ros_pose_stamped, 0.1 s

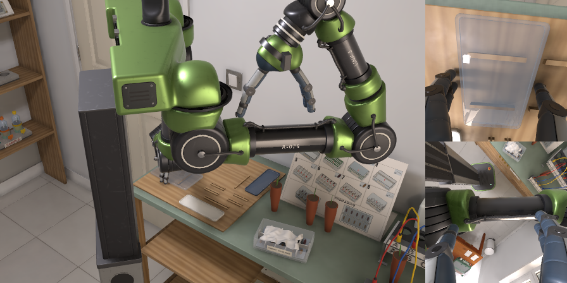R 244 -235 1645, 0 0 -100, 100 0 0, 126, tips 0 -75 146, 12 74 147, -12 74 147. L 131 641 876, -1 0 -100, 76 65 -1, 126, tips 0 75 146, 12 -74 146, -12 -74 146. Base. Camera -67 -1083 2128, 17 83 -54, 98 -21 0
right_pose: {position: {x: 0.2445, y: -0.2355, z: 1.6449}, orientation: {x: -0.707, y: -0.707, z: 0.001, w: 0.001}}
right_gripper: {position: 0.1261}
right_thumb: {thumb_x: 0.0000, thumb_y: -0.0749, thumb_z: 0.1456}
right_index: {index_x: 0.0115, index_y: 0.0736, index_z: 0.1467}
right_middle: {middle_x: -0.0115, middle_y: 0.0736, middle_z: 0.1467}
left_pose: {position: {x: 0.1309, y: 0.6407, z: 0.8756}, orientation: {x: -0.421, y: -0.907, z: 0.003, w: 0.002}}
left_gripper: {position: 0.1261}
left_thumb: {thumb_x: 0.0000, thumb_y: 0.0753, thumb_z: 0.1457}
left_index: {index_x: 0.0115, index_y: -0.0744, index_z: 0.1462}
left_middle: {middle_x: -0.0115, middle_y: -0.0739, middle_z: 0.1464}
base: {forward: 0.0000, left: 0.0000, turn_left: 0.000}

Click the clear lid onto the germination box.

right_pose: {position: {x: 0.2444, y: -0.2355, z: 1.6449}, orientation: {x: -0.707, y: -0.707, z: 0.001, w: 0.001}}
left_pose: {position: {x: 0.1305, y: 0.6407, z: 0.8742}, orientation: {x: -0.421, y: -0.907, z: 0.002, w: 0.002}}
left_thumb: {thumb_x: 0.0000, thumb_y: 0.0752, thumb_z: 0.1457}
left_index: {index_x: 0.0115, index_y: -0.0739, index_z: 0.1461}
left_middle: {middle_x: -0.0115, middle_y: -0.0735, middle_z: 0.1464}
base: {forward: 0.0000, left: 0.0002, turn_left: 0.000}
